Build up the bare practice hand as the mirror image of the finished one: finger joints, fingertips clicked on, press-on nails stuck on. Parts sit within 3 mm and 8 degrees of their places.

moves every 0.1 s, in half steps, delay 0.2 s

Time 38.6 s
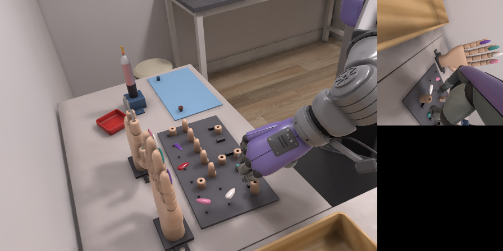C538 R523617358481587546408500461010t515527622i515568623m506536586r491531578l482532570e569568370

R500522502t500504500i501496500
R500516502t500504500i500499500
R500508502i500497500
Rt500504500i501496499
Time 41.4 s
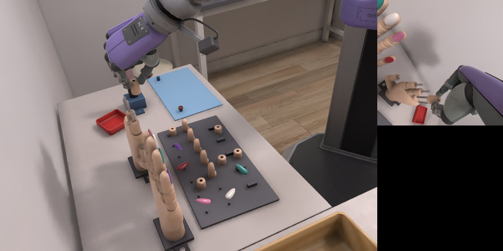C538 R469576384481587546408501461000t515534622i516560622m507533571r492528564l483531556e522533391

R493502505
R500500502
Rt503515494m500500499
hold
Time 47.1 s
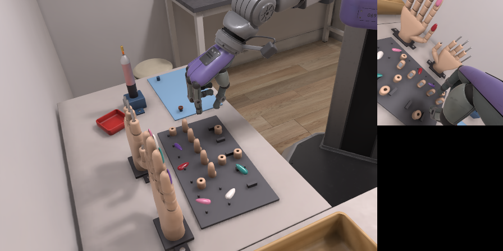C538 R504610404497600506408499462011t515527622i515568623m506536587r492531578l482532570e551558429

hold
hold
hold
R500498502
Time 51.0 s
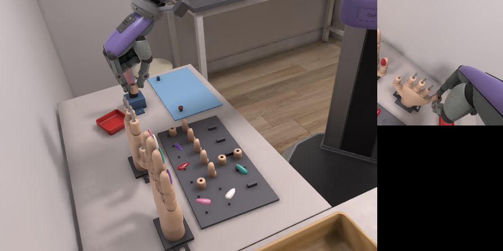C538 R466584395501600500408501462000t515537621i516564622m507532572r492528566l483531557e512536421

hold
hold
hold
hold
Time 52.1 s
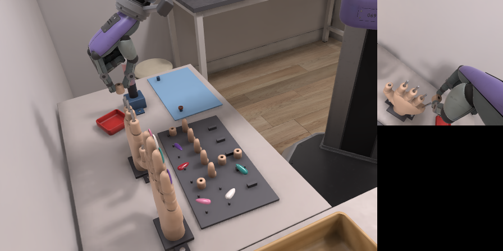C538 R461584393501600500408501462000t515537621i516564622m507533570r492529565l483531557e507536419

R502530502
R502536502
R502540500
R500538500
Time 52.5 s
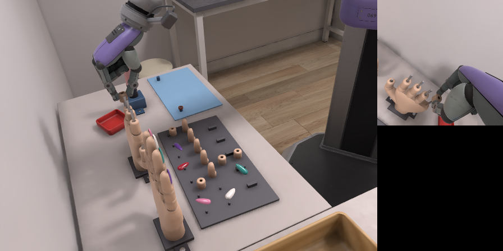C538 R461589394500600500408500462000t515537621i516564622m507533570r492529565l483531557e508541420

R502530500
R502520500t501509497i501491498r500500499
Rt500503499i500497499
Rt500499500i500501500r499500500
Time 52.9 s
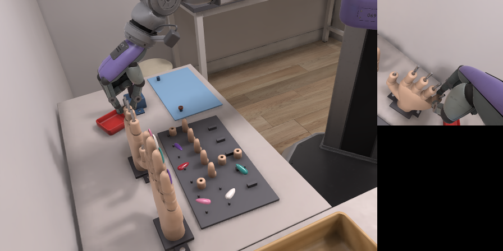C538 R461597394500600500408500462000t515537621i516564622m507533570r492529565l483531557e508547420

Rr499500500
Rt500499500i500501500r501500500
Rr501500500
Rt500499500i500501500
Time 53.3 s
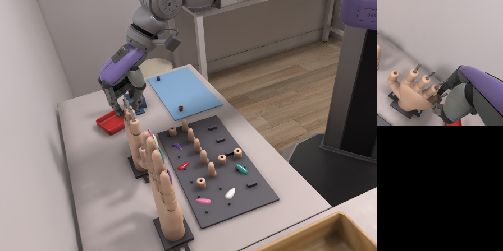C538 R462598394500600500408500462000t515535621i516565622m507533570r492529565l483531557e508548419

hold
hold
R500500502t501497500i500501500m500500504r499500503l500500504
R500490502t501494500i500503500m500500507r499501505
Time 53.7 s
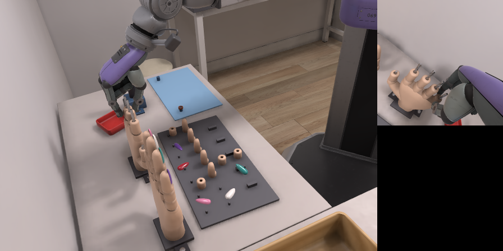C538 R462598394500600500408500462000t514534621i516566622m507533570r493529565l483531557e508548419

R502474500t500494500m499502511r499501505l499500508
R506454501m499502509l500499507
R508434499i499500501r499501503l500501507
R519428495500502500500i499498501m500501503r499501503l500501506
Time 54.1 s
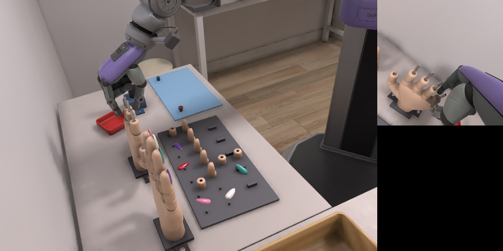C538 R461597394500600500408500462006t515529621i516569622m507533577r492529570l483531561e508547419

R536436489500504500500m500501503r499501503l500502505
R558458480500504500500i500499500m500501503r500501503l500501502
R575482471500504500500m500501503r500500502l501501502
R587508458500506500500m500501502r500500502
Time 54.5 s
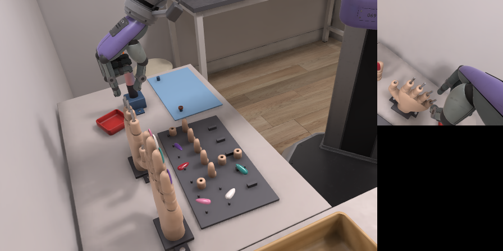C538 R465584392500600499407500463009t515528621i515568623m506535583r491531575l482531568e512536418

R588532451500506500500
R579552443500506498500m500501501
R570566440500506498500l500500501
R556576438500506500500
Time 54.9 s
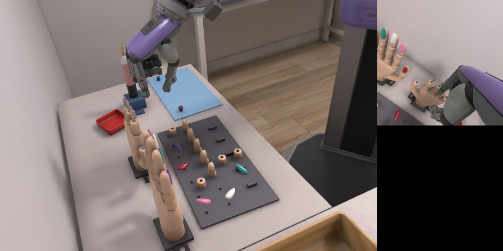C538 R482584385499600499406499467009t515528621i515568623m506536586r491531578l482532570e528537412

R543584440500504500500
R531586444500504500500
R519582452500504500500
R511570467500504498500
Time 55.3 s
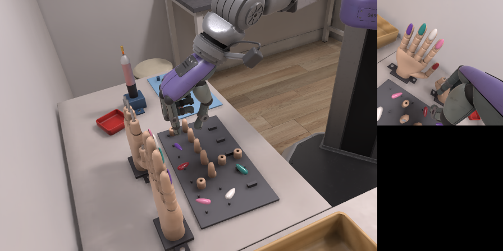C538 R494600372500600500405500470009t515528621i515568623m506536587r491531578l482532570e538550400

R505552482
R501530494498502500500
R500514500
hold
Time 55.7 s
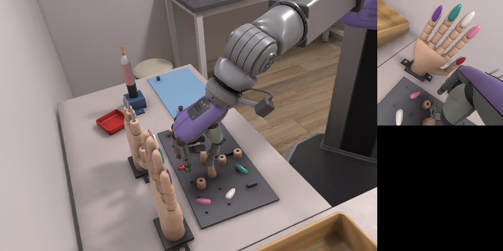C538 R496615364500600500404500473010t515528621i515568623m506536587r491531578l482532570e540562393

hold
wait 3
R500496502
hold
hold
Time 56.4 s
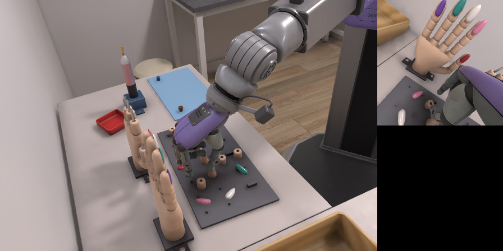C538 R496617364500600500404500473010t515528621i515568623m506536587r491531578l482532570e540564393

hold
R502508502
R502518502i500498500
R502528502502502500500t500502500i500495500r500500499
R502532502t501507499i501491499m500499497r500499497l501500498
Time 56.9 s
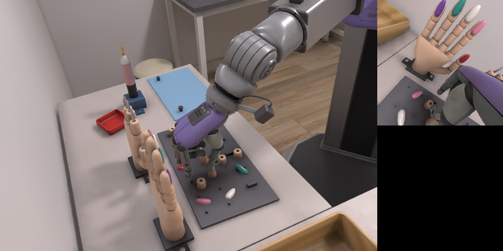C538 R496617364500600500404500473010t515528621i515568623m506536587r491531578l482532570e540564393

R502528502500500500500t500502501i500497500m499500500r500500499l501500500
R500520502t500503501i500497500m500500501
R500512502t500497501r500500501
Rt500504499i501493499m501500500r500500499
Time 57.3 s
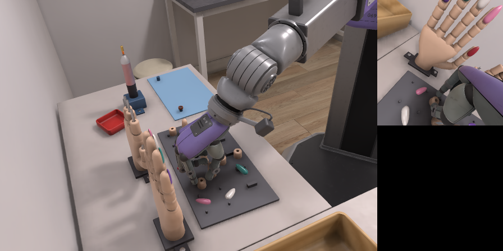C538 R497623364500600500403500474002t515532621i516561622m506536585r491531577l482532569e540569392

R502502502t501510496i502488497m500498496r500499496l501500497
Rt502515494i503485495l502499496
Ri502486496m500498496r500499496
Rt501516495i502485495m500498496r500499496l502500496
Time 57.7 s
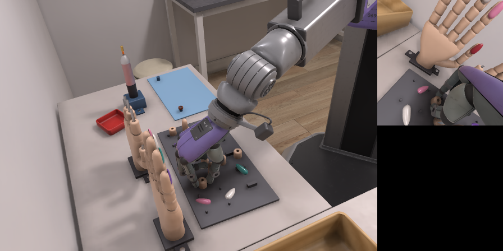C538 R497625364500600500403500474002t515531622i516559622m507536586r491531577l482532569e540571392

Rm500498496r500499496l501499496
R500490500t502515495m500499496r500499496l501499496
R500476502m500499496r500499496l501499496
R499458504500498500500m500499496r500499496
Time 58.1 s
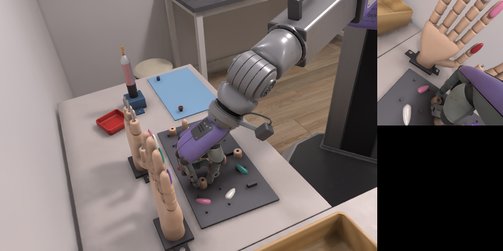C538 R497625364500600500403500474000t515532622i516558622m506533581r492530573l483531564e540571392

R497438506m500499496r500499496
R493418507500496500500m500499496r500499496l500501498
R486404512500494500500
R479398519m500500497r500500496l500501499
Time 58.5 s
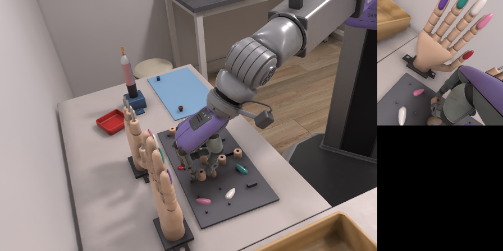C538 R496618365500600500404500473000t515532622i516558621m507532576r492528569l484530560e540565393

R470400526500496500500
R460406535500494500500
R451414541500494500500m500501498r500501498l501500500
R442426550500494500500
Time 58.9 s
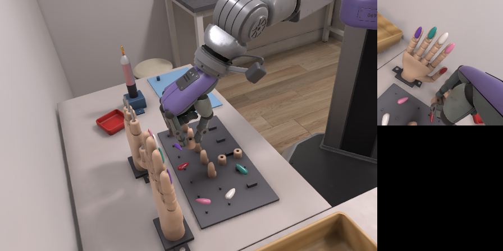C538 R492598368500600500405500470000t515532622i516558621m507532572r492528566l483531557e536548397

R433440557
R426454564500496500500
R423470567500494500500
R426486564
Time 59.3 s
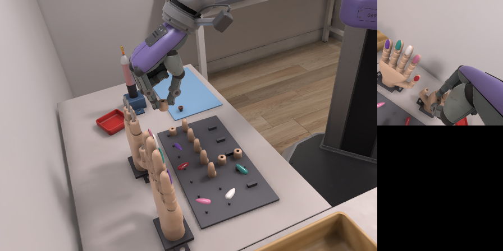C538 R480583377500600500406500466000t515532622i516558621m507533570r492529565l483531557e526535405

R433504557500496502500
R451516543500496502500
R470522528
R486516514
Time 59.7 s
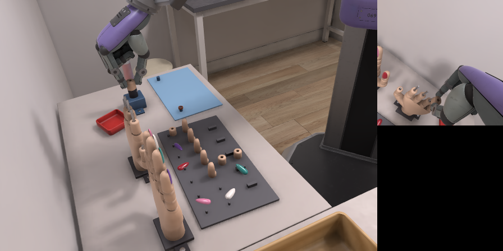C538 R465579390500600500407500463000t515532622i516558621m507533570r492529565l483531557e512532416

R495508505
hold
hold
hold
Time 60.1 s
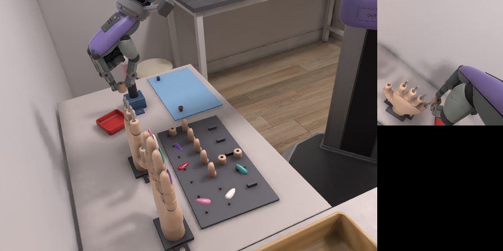C538 R461583393500600500408500462000t515532622i516558621m507533570r492529565l483531557e507535419

hold
R502498500
R504498501
hold
R502498500
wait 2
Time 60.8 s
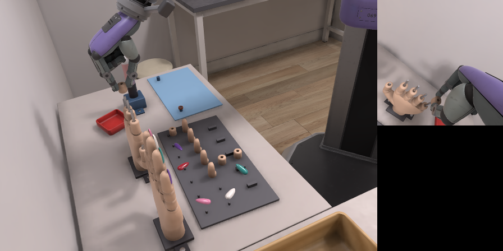C538 R461583393500600500408500462000t515532622i516558621m507533570r492529565l483531557e508535419

hold
R498508500
R496520499t503516495i502486496r499500498
R496524499
R500522500
R502526500
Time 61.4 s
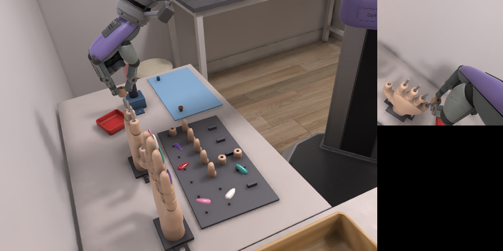C538 R460586393500600500408500462000t515532622i516559622m507533570r492529565l483531557e507537419

R502532500
R500528502
R502520500t502512496i501490497
R502510500t501504499i501497499r500500499l500500501
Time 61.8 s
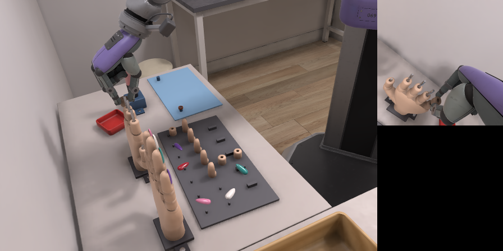C538 R460592393500600500408500462000t515531622i516558621m507533570r492529565l483531557e507542418

Rt500499500i500501500r501500500l501500500
Rr499500500l501500500
Rt500499500r499500500l501500500
Rt500499500i500501500r499500500l499500500
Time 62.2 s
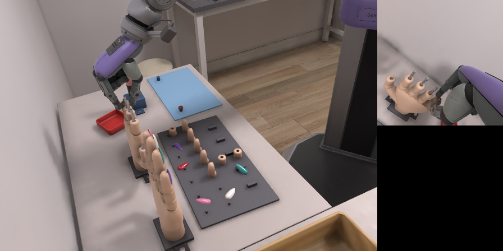C538 R460594393500600500408500462001t515530622i516559622m507533570r492529565l483531557e507545418

Rt500497500i499502501l500500501
Rt500494499i498509501m500500504r500500503l500500504
Ri499508501m500501505r500501505l500501509
Rt500498500m500502511r500501505l500500506
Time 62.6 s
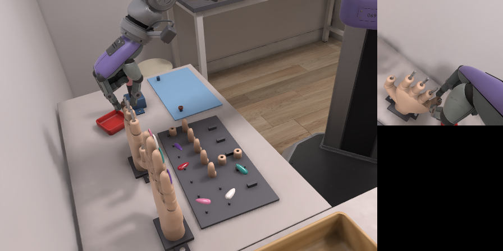C538 R460594393500600500408500462004t515528622i516561622m507533570r492528565l483531557e507545418

Rt500502500m500502507l500500506
Rm500503506r500501503l500501506
Rm500501503r500501503l500501506
Rm500501503r500501503l500502505
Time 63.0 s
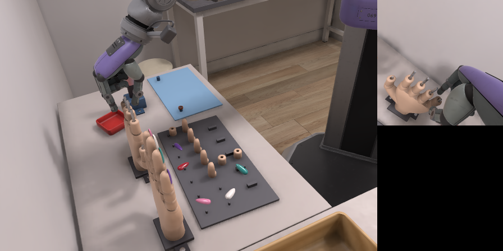C538 R460594393500600500408500462011t515525622i515568623m507534580r492529572l482530564e507545418

R502488502t500501500m500501503r500501503
R502474500r500501503l500501502
R510456500m500501502l500501502
R523442495m500500503
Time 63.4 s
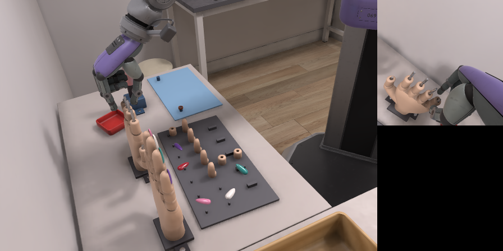C538 R460593393500600500408500462011t515527622i515568623m507536584r492531577l482532569e507544418

R546442493
R568456490
R589478487
R606500483
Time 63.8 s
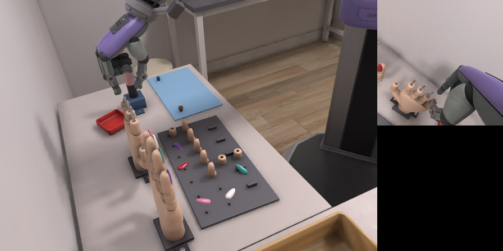C538 R467582392499600500408500462010t515527622i515568623m507536587r492532578l481533570e511536418

R612520482
R610536482
R606550483498498498500
R597560484
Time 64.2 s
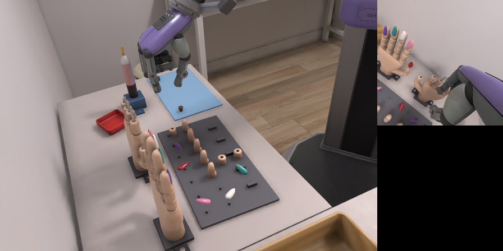C538 R488584388499600500408499462010t515527622i515568623m507536587r492532578l481533571e531535416

R589570485
R583580486
R568584490
R550584493
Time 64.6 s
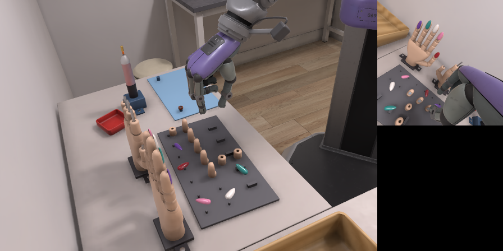C538 R507597385500600500408499461010t515527622i515568623m507536587r492532578l481533571e549546415

R531572497
R516556498
R506534501
R500514500
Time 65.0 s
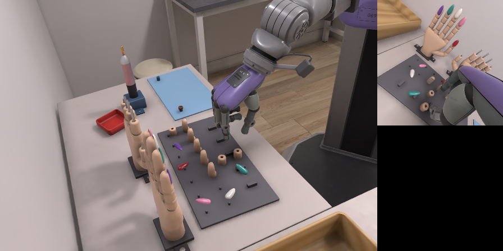C538 R517613384500600500408500461010t515527622i515568623m507536587r492532578l481533571e559559415

hold
R500498502
hold
hold
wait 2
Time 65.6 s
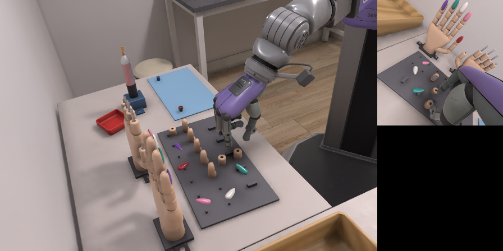C538 R517616384500600500408500461010t515527622i515568623m507536587r492532578l481533571e559563415

R500500502
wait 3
R500508502
R502518502t500501500
R502526502500502500500t500499500i500499500
R500530500t500504499i500497500m500500499r500499499l501500499
R500530500t500501500i500501500l501500500
